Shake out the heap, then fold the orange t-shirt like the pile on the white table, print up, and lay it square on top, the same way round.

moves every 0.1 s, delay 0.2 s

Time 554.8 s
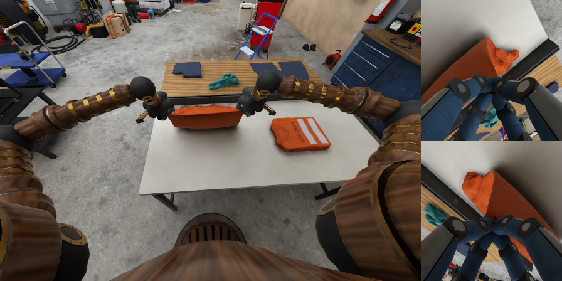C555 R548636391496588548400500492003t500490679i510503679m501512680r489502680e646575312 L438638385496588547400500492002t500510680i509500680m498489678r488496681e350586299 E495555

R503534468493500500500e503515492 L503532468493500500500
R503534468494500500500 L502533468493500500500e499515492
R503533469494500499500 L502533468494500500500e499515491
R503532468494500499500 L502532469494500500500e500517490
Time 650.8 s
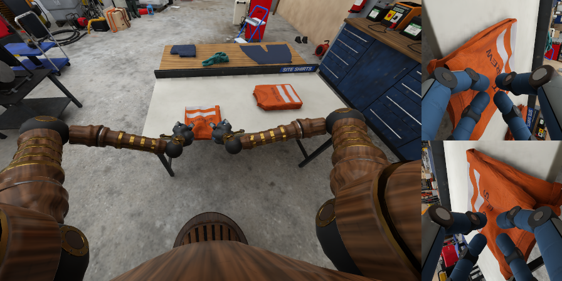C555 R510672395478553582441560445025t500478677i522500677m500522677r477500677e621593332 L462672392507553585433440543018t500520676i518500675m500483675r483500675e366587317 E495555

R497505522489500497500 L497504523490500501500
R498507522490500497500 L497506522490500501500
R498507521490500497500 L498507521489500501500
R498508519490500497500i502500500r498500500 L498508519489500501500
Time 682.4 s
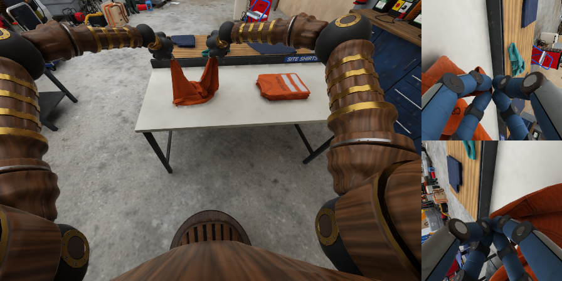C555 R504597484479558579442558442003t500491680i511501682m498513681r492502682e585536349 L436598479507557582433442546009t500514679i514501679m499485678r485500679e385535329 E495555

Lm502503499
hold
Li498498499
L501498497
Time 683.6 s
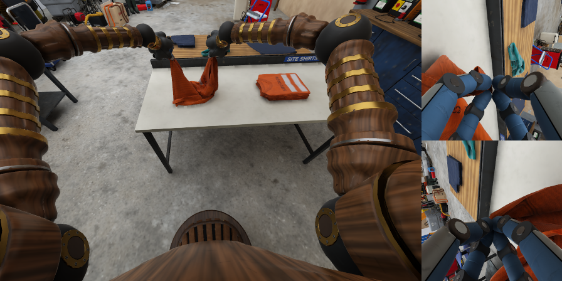C555 R504597484479558579442558442003t500491680i511501682m498513681r492501682e585536349 L436597479507557582433442546009t500514679i515501679m500486679r486500679e385535329 E495555

Lm502504498
Li496497498
hold
Lm502504497
Li495496497
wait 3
R502502498 Li497497498m502503498r501500500
R510517499 Lt500495500i499499500m501501500r505500500
R518533500499500500500 Li500499500m501500500
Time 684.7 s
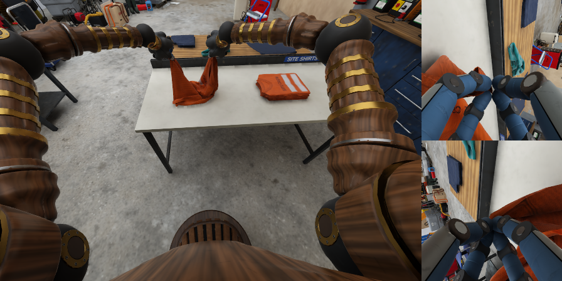C555 R504598484479558579442558442003t500491680i511501682m498513681r492501682e585536349 L436597479507557582433442546009t500514679i514500679m500486679r486500679e385535329 E495555

R522540502498500500500e504525504 Lt500495500i499500500r506500499
R522538502498500500500e503523503 Lt500494500i499500500r508500501
R520536500498500499500e502523503 L500499499499500500500t500494499m500501499r509501500
R519534500498500499500e501524503 L498499499498500500500t500492499i499500499r510501498
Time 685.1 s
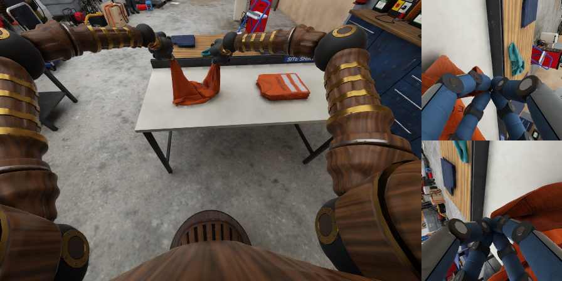C555 R511612485479559578443557441003t500491680i511501682m498513681r492502682e589544350 L436597479507557582433442547007t500511680i515500680m500484680r488499681e385535329 E495555

R518533500498500499500e500522502 L497500499498500500500t500490498i493500497m500506498r511502495
R518532500 L495502499498500500500t500483489i479500488m500520489r527502485
R517529500498500500500 L493504501497500500500t500473480i466501476m499534477r543503471
R515527500498500500500 L491504502497500500500t500466473i458501466m499541467r554504458
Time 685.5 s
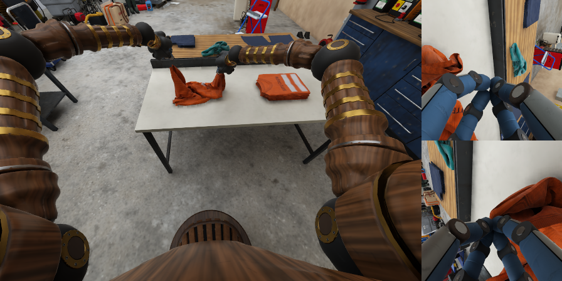C555 R519628486480562576443556439003t500491680i511501682m498513681r492501682e591552350 L435598479507560580433444548002t500507682i514499679m501486679r490497683e386536329 E495555

R513525500498500499500 L490505502498500501500t500470477i462501470m498537471r544503460
R513524500498500499500 L487506502498500501500t500477483i470500478m499529479r535502469
R512521500498500499500 L485508502497500500500t500484487i478500485m499521485r527502477
R511519499 L484508503t500490492i487499492m500512492r518501486
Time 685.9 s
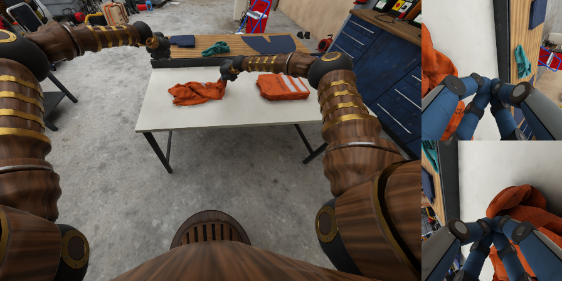C555 R526640487480564574444554437003t500491680i511501682m498513681r492501682e592559350 L431601481507563578433445550000t500506680i511500678m502490677r492497682e386538330 E495555

R509517499498500499500 L483508504498500500500t500496496i496498497m501502498r509501494
R509515499e490512504 L482509504497500500500t500497498i499498499m501499500r506501496
R506513498498500500500 L480510505t500497498i498498499r506502496
R506511499498500499500 L478511505498500501500e509518508
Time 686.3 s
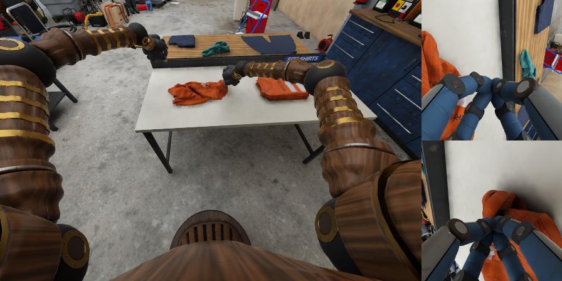C555 R530648487481567572444553436003t500491680i511501682m498513681r492502682e592563350 L425604483507565575433447552000t500508679i512500678m502489677r490497681e386542331 E495555

R505508499498500499500 L477511506498500501500
R505506498498501499500 L477512506498500500500
R503504498 L475515506497499500500t500497498
R501501498498500500500t500533476i450499459m502453461r547498460 L476513506t500501500i500499501m500500501r502502499
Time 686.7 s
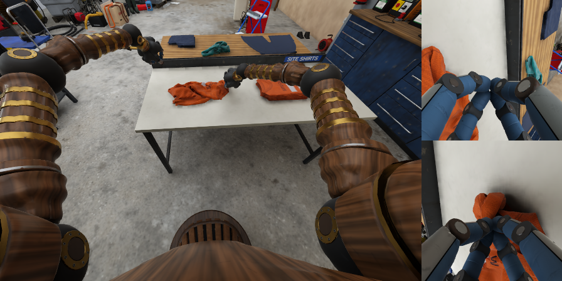C555 R533653488481569570445552434003t500491680i511501682m498513681r492502682e590566350 L415609486507568573434449555002t500509679i514499678m502487678r489497680e387548332 E495555

Rt500520485i465499473m502467474r530498477 L486507503499500501500
R500499497t500497494i498499492m502497492r502499490 L495501499i499499500
Rt500480499i519499497m502519500r479499498 Li497499500m500502500r502501499
Rt500478501i522500498m502521500r473499501 Lm500503500
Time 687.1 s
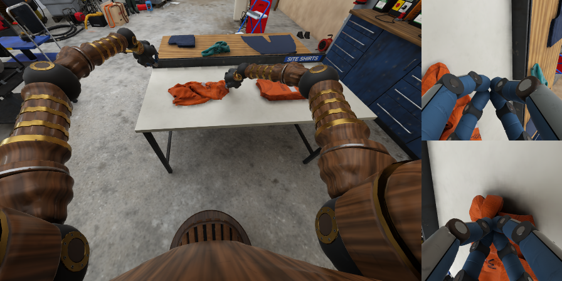C555 R534655488481571568445550433004t500490679i511500682m498513680r492501681e590567350 L406615489507571570434451556005t500510679i515499680m502485679r489497680e390556334 E495555

Rt500482502i522500501m501520501r477500502 Lt500499499i496499499
Rt500493500i510500501m501508500r490500500 Lt500503500i495498499m501504499r501501499
Rt500499500i502500500m500501500 Lm501505499
Ri499500500 Lt500503500
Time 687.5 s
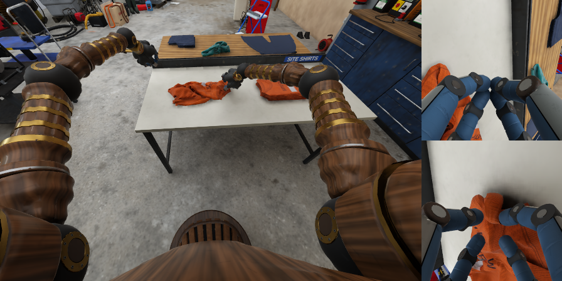C555 R534655488482571568445550433045t500468679i532500678m500533678r468500679e590567351 L406615489506571570434450556005t500510679i514498680m502486680r489498681e390556334 E495555

Lt500502499i498498497m501502497r502500498
Lt500490493i482498487m501517487r518500488
R501494496498503501500 Lt500478485i467498474m501532474r533500475
R502489492496506502500 Lt500476484i465498471m501535471r535500471
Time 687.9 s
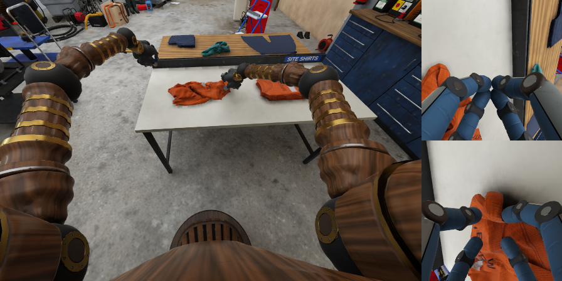C555 R534655488482571568445550433045t500468679i533500678m500532679r467500679e590567351 L406615489506571570434450556005t500512677i511499679m502488678r490499678e390556334 E495555

R502483487495508503500 Lt500484489i474498480m501526480r526500480
R504478483494508503500 Lt500491494i482499488m500517488r518501488
R505474479494507503500e508479497 Lt500497497i491499494m500509494r509501494
R505472476495507504500e511474495 Lt500502501i500500499m499500499r500502500
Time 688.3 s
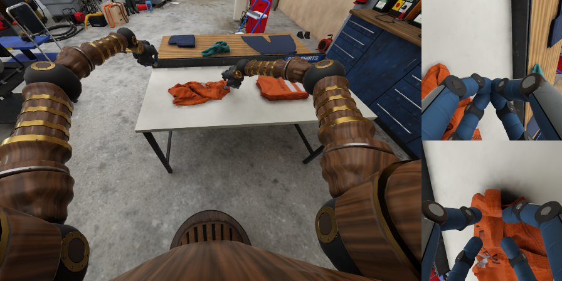C555 R535649483486575565436543436045t500468679i533500678m500532679r467500679e593560350 L406615489506571570434450556002t500510676i510500677m502489677r492498677e390556334 E495555

R505472473494508504500e512477494
R506475472494508503500e511480494 Lt500501500r501502499
R505482473494507503500e509483494
R503487473494507503500
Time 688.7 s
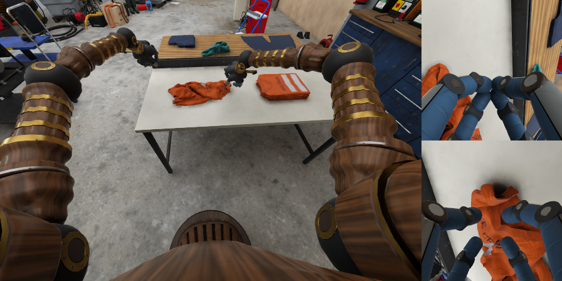C555 R537638472489579560426534442045t500468679i533500678m500532679r467500679e600547346 L406615489506571570434450556007t500513677i512500678m501486677r490500678e390556334 E495555

R502493473493510503500
R500497474493512503500 Lt500499500
R499499474494512503500 Li497499499r503501499
R498499473494512503500e497494500 Lm500503499
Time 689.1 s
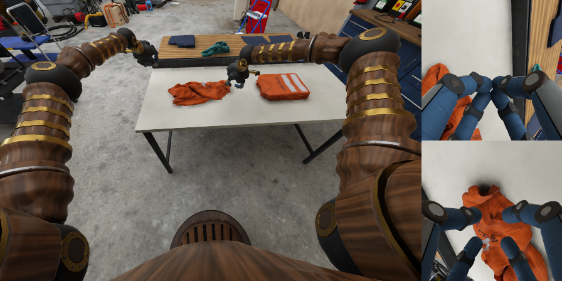C555 R538635461493584554417526450045t500468679i533500678m500532679r467500679e603540343 L406615489506571570434450556007t500514677i512500677m501487677r489500678e390556335 E495555

R497499472493513503500e495493500
R496499471493513503500e495495501
R494499471494513503500e495495501 Lt500498500
R493500470494513503500e494494501 Lm501503499
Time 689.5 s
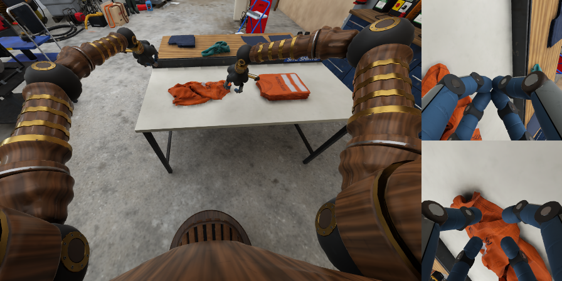C555 R537635449499588548408518465045t500468679i533500678m500532679r467500679e604535342 L406615489506571570434450556007t500514677i512500678m501487677r490500678e390556335 E495555

R491500469493512503500 Lt500498499
R491500468493512503500 Lr503502498
R490500467493513503500
R489500467494513503500e493497502
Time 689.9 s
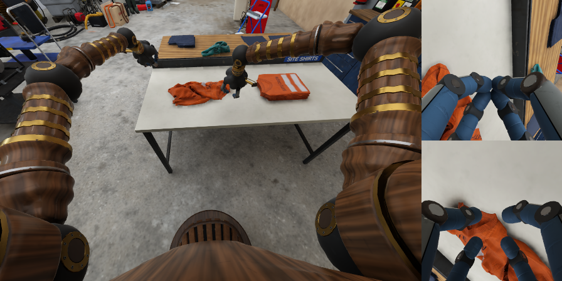C555 R534635435503592540402511482045t500468679i533500678m500532679r467500679e603531341 L406615489506571570434450556007t500513677i512500678m501487678r490500678e390556335 E495555

R487500467494512503500e491497503
R486501466493512503500e492498503 Li497498498
R485502464493513503500e495505504
R485502464494513503500e501516505
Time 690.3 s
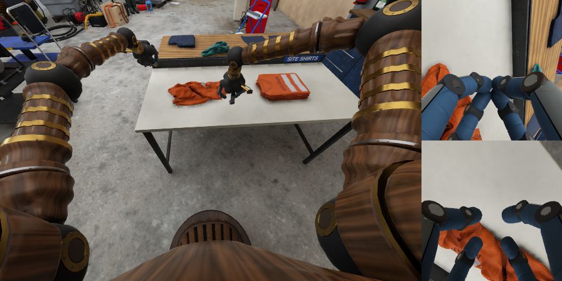C555 R529636421506595530400505501045t500468679i533500678m500532679r467500679e602527341 L406615489506571570434450556007t500513677i512500678m501487678r490500678e390556335 E495555

R485502463494512503500
R484503463493512503500
R482503462493513503500
R481504461494513503500e491504505
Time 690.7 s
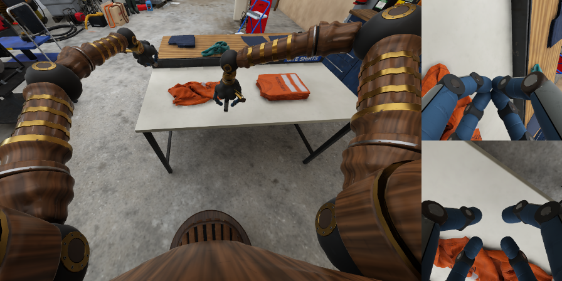C555 R521637405506598521402502520045t500468679i533500678m500532679r467500679e602530341 L406615489506571570434450556007t500513677i512499678m501487678r490500678e390556335 E495555

R480504460494512503500e492503504
R480504459493512503500e492505505
R479504458493512504500e492506505
R478505458494512504500e490507506
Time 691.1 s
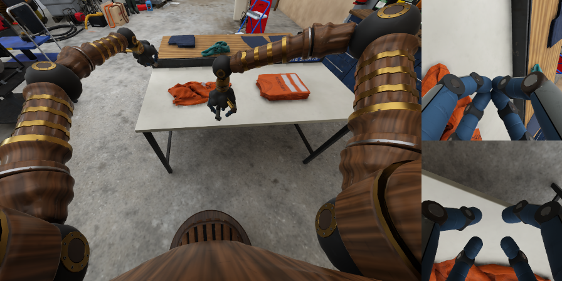C555 R513639387505599511408500539045t500468679i533500678m500532679r467500679e600530343 L406615489506571570434450556007t500513677i512499678m501487678r490500678e390556335 E495555

R478506457494513503500e490508506
R479506460494512503500e491508506
R487504474496507502500
R496501491498502501500
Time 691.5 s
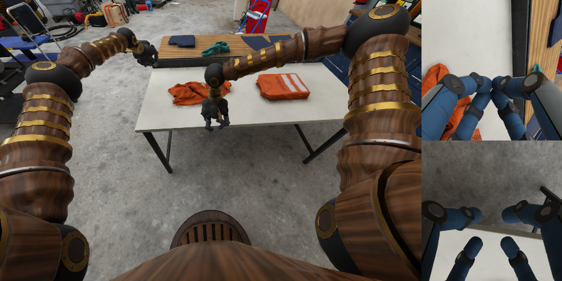C555 R503642369501600502417500556045t500468679i533500678m500532679r467500679e596531344 L406615489506571570434450556007t500513677i512499678m501487678r490500678e391556335 E495555

hold
hold
hold
hold
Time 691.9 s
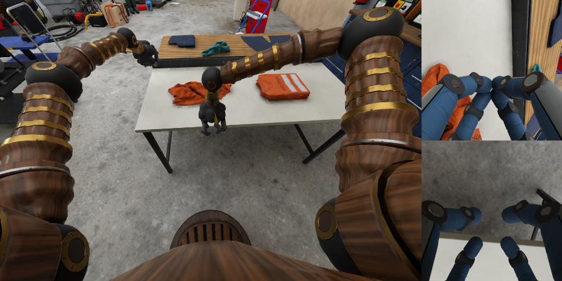C555 R502643367500600500418500557045t500468679i533500678m500532679r467500679e596532345 L406615489506571570434450556007t500513677i512499678m501487678r490500678e391556335 E495555

R501498499 L501498497
hold
hold
hold
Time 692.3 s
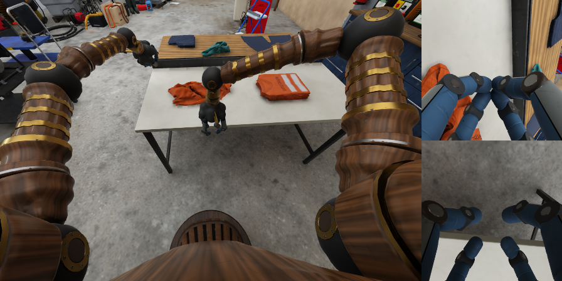C555 R502642367500600500418500557045t500468679i533500678m500532679r467500679e596532345 L406615489506571570434450556007t500513677i512499678m501487678r490500678e390556335 E495555

L501498497
hold
L501498496 B502500500
L501498495
L501499495 B503500500
L501499494 B504500500
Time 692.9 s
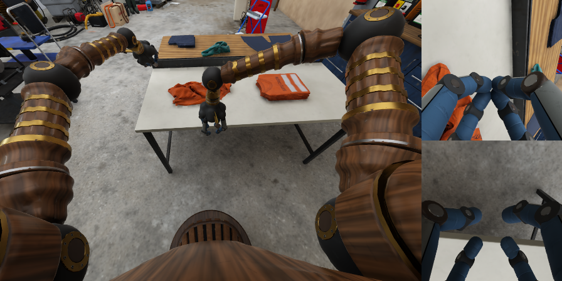C555 R502642367500600500418500557045t500468679i533500678m500532679r467500679e596532345 L406615488506571570434450556007t500513677i512499678m501487678r490500678e389555334 E495555

L501497494 B505500500
L501498493 B506500500
L502499492e500498500 B506500500
L501498491 B507500500
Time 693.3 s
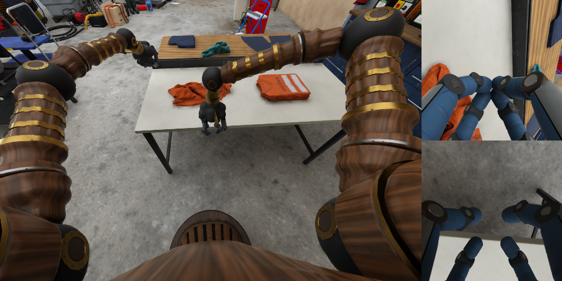C555 R502642367500600500418500557045t500468679i533500678m500532679r467500679e596532345 L406615486506571570434450556007t500513677i512499678m501487678r490500678e386554333 E495555

L502498490r503501498 B507500500
L502498490 B508500500
L502499489 B509500500
L501499489r503501499 B510500500
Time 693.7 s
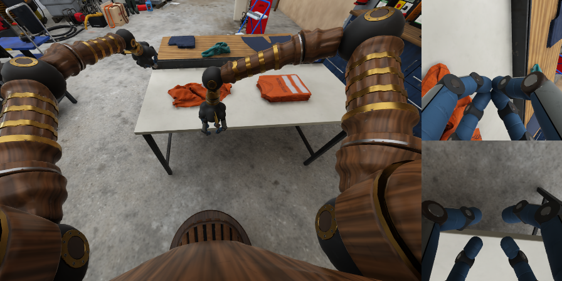C555 R502642367500600500418500557045t500468679i533500678m500532679r467500679e596532345 L406615483506571570434450556007t500513677i512499678m501487678r490500678e383551331 E495555

L501499489 B510500500
L502499487 B511500500
L502498486 B512500500
L503498486 B512500500
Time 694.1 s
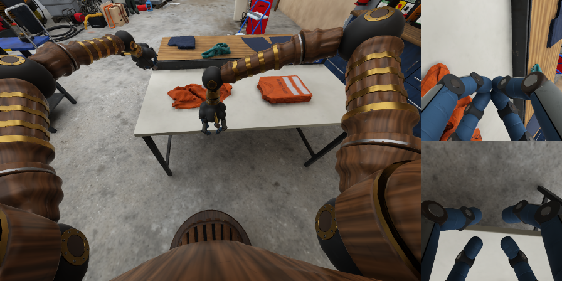C555 R502642367500600500418500557045t500468679i533500678m500532679r467500679e596532345 L407615479506571570434450556007t500513677i512499678m501487678r490500678e378548328 E495555

L502499486e495494495 B512500500
L502499486 B513500500
L502498485 B514500500
L502499484 B514500500
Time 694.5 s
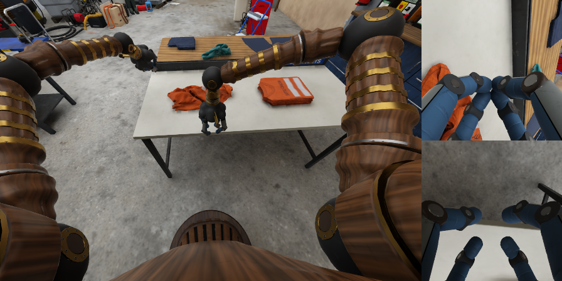C555 R502642367500600500418500557045t500468679i533500678m500532679r467500679e596532346 L407615473506571571434450556007t500513677i512499678m501487678r490500678e374544325 E495555

L502499484 B515500500
L502499484 B515500499
L502499484 B515500499
L503499483e495494494 B515500500
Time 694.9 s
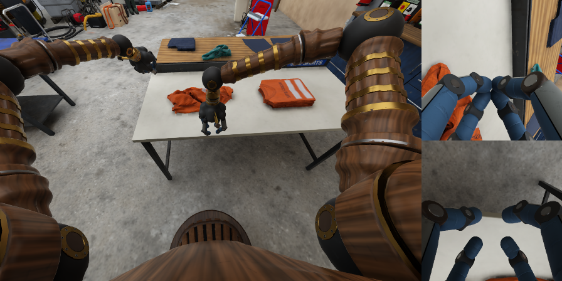C555 R502643367500600500418500557045t500468679i533500678m500532679r467500679e596532345 L408615468506571570434450556007t500513677i512499678m501487678r490500678e371542321 E495555

L502498482e495493494 B516500500
L503498482e495495494 B517500500
L503500482e494497493 B517500500
L502500483e494497493 B517500500
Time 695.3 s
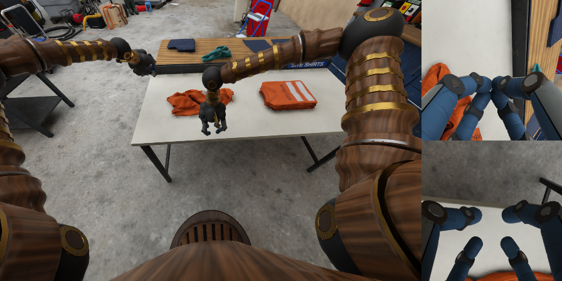C555 R502643367500600500418500557045t500468679i533500678m500532679r467500679e596532346 L408615460506571571434450556007t500513677i512499678m501487678r490500678e366536317 E495555

L502498482e494496493 B517500500
L503498481e494496493 B517500500
L503499481e495497494 B517500500
L502499481e495496493 B517500500
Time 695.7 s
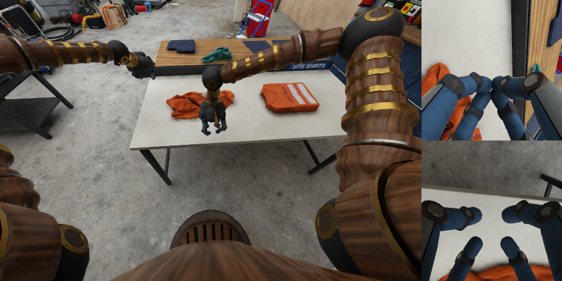C555 R502642367500600500418500557045t500468679i533500678m500532679r467500679e596532346 L409615452506571570434450556007t500513677i512499678m501487678r490500678e362533312 E495555

L503499482 B517500500
L503499482 B517500500
L503499482 B517500500
L502499482 B518500500
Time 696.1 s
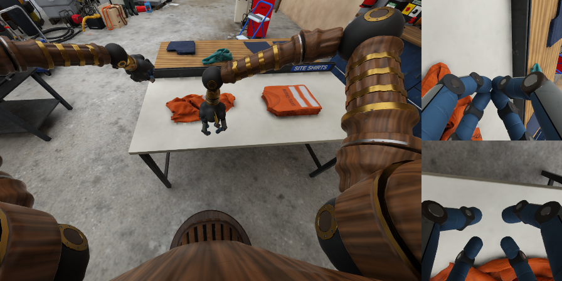C555 R502642367500600500418500557045t500468679i533500678m500532679r467500679e596532346 L409615445506571570434450556007t500513677i512499678m501487678r490500678e359530307 E495555

L502499481 B518500500
L503499482e496497494 B517500500
L503500482m501504498e497495494 B516500500
L503499482 B516500500
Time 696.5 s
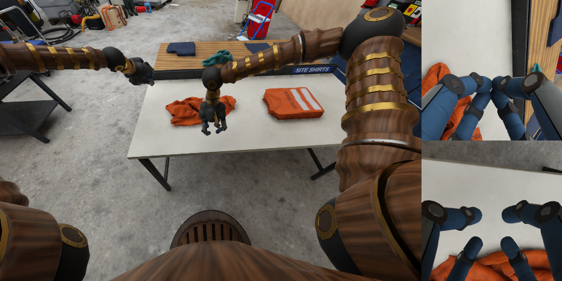C555 R502642367500600500418500557045t500468679i533500678m500532679r467500679e596532345 L410615438506571570434450556007t500513677i512499678m501487678r490500678e356529303 E495555

L502499482 B516500499
L502499483 B516500499
L503499484 B516500500
L503499484 B516500500
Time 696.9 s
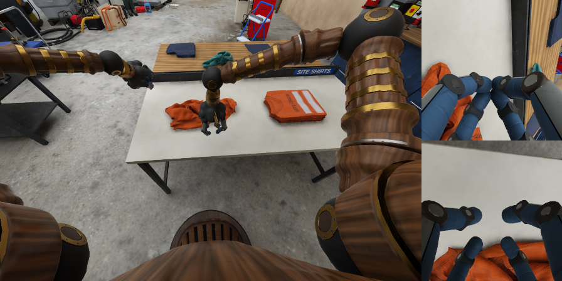C555 R502642367500600500418500557045t500468679i533500678m500532679r467500679e596532346 L411615430506571570434450556007t500513677i512499678m501487678r490500678e353527299 E495555

L503499484 B515500500
L503499484 B515500500
L502499484 B514500500
L502499485 B514500500
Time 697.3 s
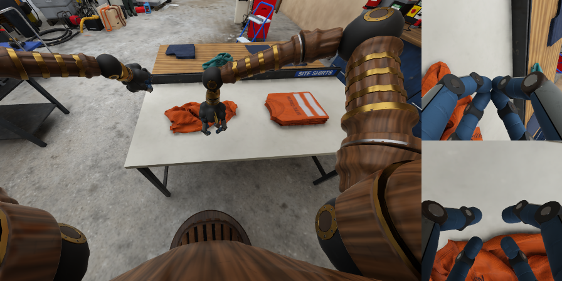C555 R502643367500600500418500557045t500468679i533500678m500532679r467500679e596532346 L411615423506571570434450556007t500513677i512499678m501487678r490500678e350526294 E495555

L502499486 B513500500
L502499487m501503498e498498496 B513500500
L503499487e499498497 B512500500
L502499487e498499496 B512500500
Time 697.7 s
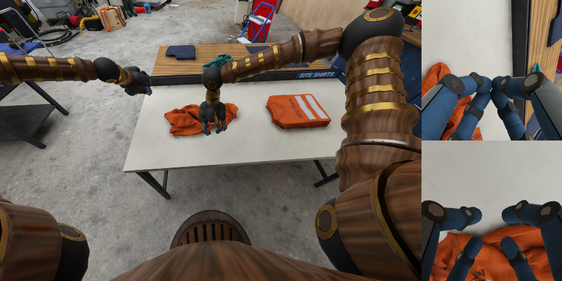C555 R502642367500600500418500557045t500468679i533500678m500532679r467500679e596532346 L412615417506571570434450556007t500513677i512499678m501487678r490500678e348526291 E495555

L502499488 B511500500
L502498489 B510500500
L503499489 B510500500
L502499490 B509500500
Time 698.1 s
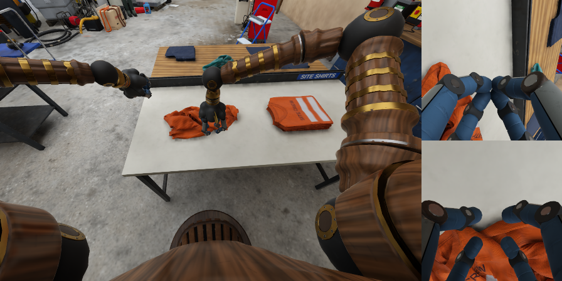C555 R502642367500600500418500557045t500468679i533500678m500532679r467500679e596532346 L412615412506571570434450556007t500513677i512499678m501487678r490500678e347525287 E495555

L502499491 B508500500
L502499491 B508500500
L502499491 B507500500
L502499493 B506500500
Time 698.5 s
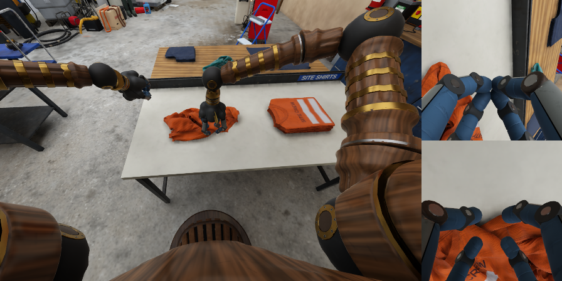C555 R502642367500600500418500557045t500468679i533500678m500532679r467500679e596532346 L413615408506571570434450556007t500513677i512499678m501487678r490500678e346525285 E495555

L501499494 B506500500
L501498494 B505500500
L501499495 B504500500
L502499496 B503500500
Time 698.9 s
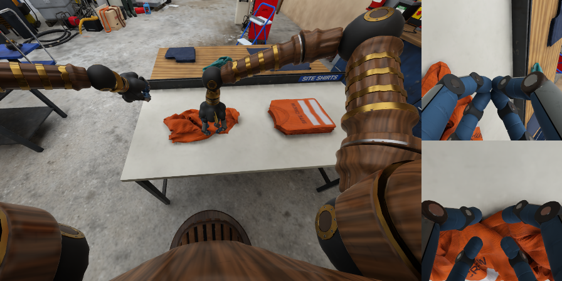C555 R502642367500600500418500557045t500468679i533500678m500532679r467500679e596532345 L413615406506571570434450556007t500513677i512499678m501487678r490500678e345525283 E495555

L502499496 B503500500
hold
hold
hold
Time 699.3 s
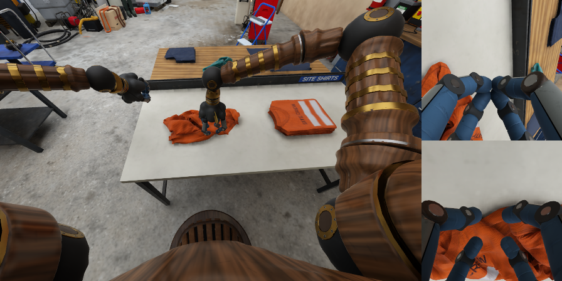C555 R502642367500600500418500557045t500468679i533500678m500532679r467500679e596532345 L413615404506571570434450556007t500513677i512499678m501487678r490500678e344525283 E495555

L501498498
hold
hold
hold
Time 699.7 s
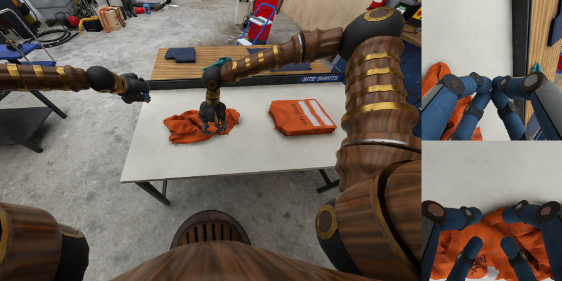C555 R502642367500600500418500557045t500468679i533500678m500532679r467500679e596532345 L413615404506571570434450556007t500513677i512499678m501487678r490500678e344525282 E495555

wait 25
R501498499 L501498499
R501494499e499498501 L501494499e501497503
R501488499e499491501 L501487499e501490503
R501481499e499485501 L501480498e501483503
R501476499e500481501 L502475498e502478503
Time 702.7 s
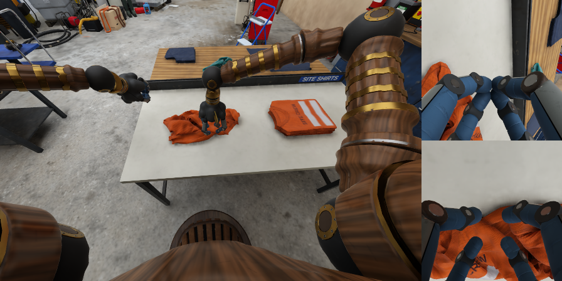C555 R502642367500600500418500557045t500468679i533500678m500532679r467500679e596531345 L413615404506571570434450556007t500513677i512499678m501487678r490500678e344523282 E495555

R501473499e500479500 L502473499e502476503
R501476499e499480501 L501476499e502479503
R501480499e499482501 L501479499e501481503
R501481499e499483501 L501480499e501482504
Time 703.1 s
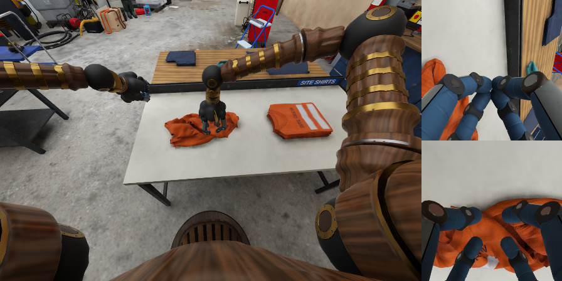C555 R502640367500600500418500557045t500468679i533500678m500532679r467500679e596530345 L413613404506571570434450556007t500513677i512499678m501487678r490500678e345522282 E495555

R501480499e499483501 L501480499e501482504
R501480499e499483501 L501480499e501483504
R501479499e499483501 L501479499e501483504
R501480499e499483501 L501479499e501482504
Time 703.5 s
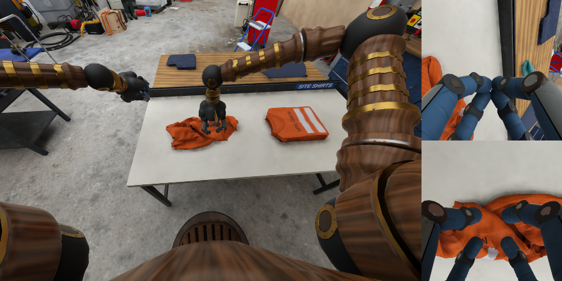C555 R502641367500600500418500557045t500468679i533500678m500532679r467500679e596530345 L413613404506571570434450556007t500513677i512499678m501487678r490500678e345522282 E495555

R501480499e499483501 L501479498e501482504
R501481499e499483502 L502481498e501483504
R501484499e498485502 L502485499e500486506
R501492499e498492502 L501491499e500493505
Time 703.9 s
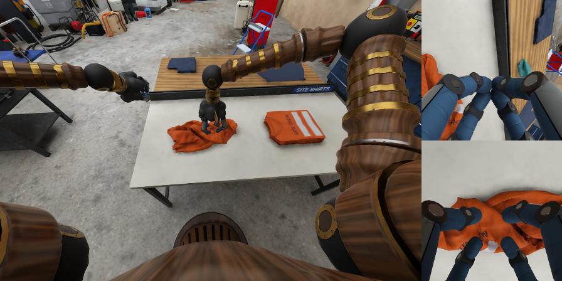C555 R502641367500600500418500557045t500468679i533500678m500532679r467500679e596530345 L413613404506571570434450556007t500513677i512499678m501487678r490500678e345522282 E495555

hold
hold
R502498499
L502498499
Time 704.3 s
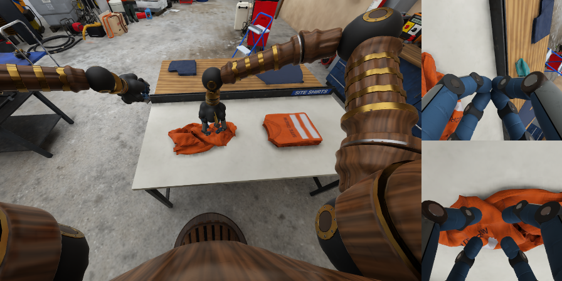C555 R502643367500600500418500557045t500468679i533500678m500532679r467500679e596532345 L413615404506571570434450556007t500513677i512499678m501487678r490500678e344525282 E495555

hold
R495503499500501500500 L501502500498498499500t500501500i499499499m500501499r500501499e500509507
R485510500500503500500t500506498i493500497m500492497r508500497 L499510502495493498500t500508501i508499501m500492501r491501501e498521512
R477515500500504500500t500502500i499500500m500498500r501500500 L498517503493490496500t500516501i518499501m500483501r481501501e501523517
